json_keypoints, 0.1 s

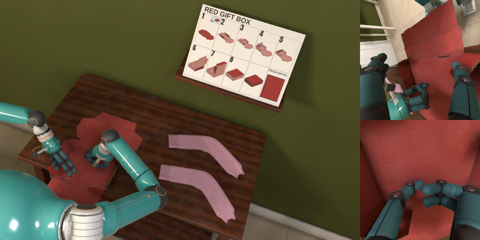R 472 -60 17, -1 27 -96, 0 96 27, 0, tips 0 0 145, 12 11 108, -12 12 108. L 349 25 99, -26 -57 -78, 31 71 -63, 126, tips 0 76 145, 12 -74 147, -12 -74 146. Base. Camera -387 -546 1455, 66 12 -74, 32 -94 13
{"right": {"points": [473.0, -92.4, 132.7, 472.1, -70.0, 14.4, 472.1, -50.7, 19.7], "thumb": [0.0, 0.3, 144.6], "index": [11.5, 11.3, 107.9], "middle": [-11.5, 11.5, 107.9]}, "left": {"points": [380.2, 93.0, 192.7, 372.2, 76.9, 53.4, 326.4, -27.6, 144.7], "thumb": [0.0, 76.0, 145.3], "index": [11.5, -74.0, 146.9], "middle": [-11.5, -74.2, 146.4]}, "base": [0.0, 0.0, 0.000]}

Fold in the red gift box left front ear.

{"right": {"points": [477.7, -92.5, 125.8, 472.2, -74.0, 6.6, 472.4, -48.4, 13.5], "thumb": [0.0, -12.1, 150.6], "index": [11.5, 12.0, 108.1], "middle": [-11.5, 12.2, 108.1]}, "left": {"points": [365.0, 85.1, 191.7, 357.5, 68.8, 52.4, 314.4, -36.8, 143.7], "thumb": [0.0, 75.6, 145.0], "index": [11.5, -74.6, 147.0], "middle": [-11.5, -73.9, 147.1]}, "base": [0.1, 0.0, 0.000]}
